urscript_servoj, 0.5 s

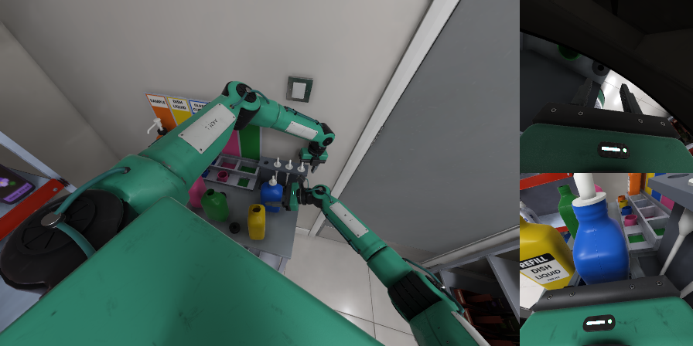R joints 45 2 -73 62 -61 53 -89, 496 238 86, -34 89 -30, 93 36 -1, 62. L joints 88 15 -124 59 105 -65 76, 713 166 92, -5 9 -99, 57 -82 -10, 54. Torso joints 711. Base. Camera 122 43 738, 54 35 -76, 55 -84 0
servoj([0.7783, 0.0323, -1.2729, 1.0789, -1.0651, 0.9198, -1.5551]) # right
rq_move(111) # right
servoj([1.5325, 0.2650, -2.1633, 1.0320, 1.8359, -1.1360, 1.3214]) # left
rq_move(130) # left
set_torso([0.711])
set_base([0.000, 0.000, 0.0000])

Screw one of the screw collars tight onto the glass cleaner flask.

servoj([0.7789, 0.0309, -1.2729, 1.0766, -1.0648, 0.9206, -1.5553]) # right
rq_move(122) # right
servoj([1.4932, 0.2752, -2.1609, 1.0072, 1.8190, -1.1140, 1.2830]) # left
set_base([0.000, 0.000, 0.0003])
